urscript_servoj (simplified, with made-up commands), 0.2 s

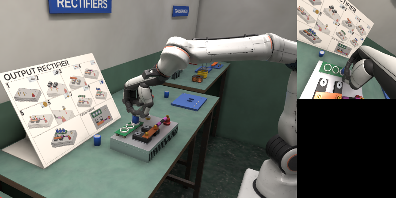R joints -33 -1 97 -51 69 40, 575 232 85, 3 2 -100, 96 -26 2, 0, tips 25 58 152, 27 73 153, 10 61 94, -14 58 84, -30 58 76. Torso joints 257. Base. Camera 155 950 476, 43 -83 -36, -87 -48 6
servoj([-0.5732, -0.0109, 1.6998, -0.8846, 1.2108, 0.7014])
rq_move(255)
set_thumb([0.025, 0.058, 0.152])
set_index([0.027, 0.073, 0.153])
set_middle([0.010, 0.061, 0.094])
set_ring([-0.014, 0.058, 0.084])
set_little([-0.030, 0.058, 0.076])
set_torso([0.257])
set_base([0.000, 0.000, 0.0000])

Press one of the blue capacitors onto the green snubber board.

servoj([-0.5786, 0.0019, 1.7411, -0.8902, 1.1895, 0.7322])
set_thumb([0.029, 0.081, 0.141])
set_index([0.032, 0.051, 0.141])
set_middle([0.010, 0.062, 0.091])
set_ring([-0.014, 0.059, 0.081])
set_little([-0.030, 0.059, 0.073])
set_torso([0.255])
set_base([0.000, 0.000, -0.0005])
